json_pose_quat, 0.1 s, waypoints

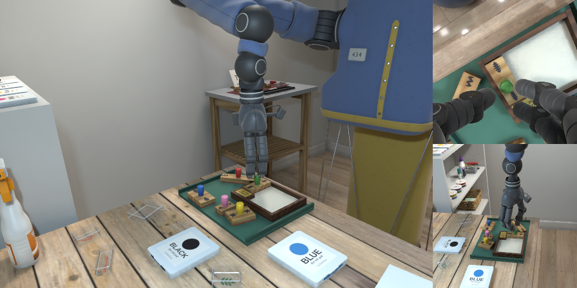R 683 -55 82, 1 3 -100, 63 78 3, 21, tips 0 -23 177, 15 21 178, -15 21 178. Camera 1267 474 441, -61 -71 -34, -74 67 -5
{"arm": {"position": [0.683, -0.055, 0.082], "rotation": [0.002, -0.335, -0.942, -0.014], "gripper": 0.021, "thumb": [0.000, -0.023, 0.177], "index": [0.015, 0.021, 0.178], "middle": [-0.015, 0.021, 0.178]}}

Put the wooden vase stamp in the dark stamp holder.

{"arm": {"position": [0.751, -0.096, 0.081], "rotation": [0.002, -0.381, -0.925, -0.004], "thumb": [0.000, -0.022, 0.177], "middle": [-0.015, 0.021, 0.179]}}
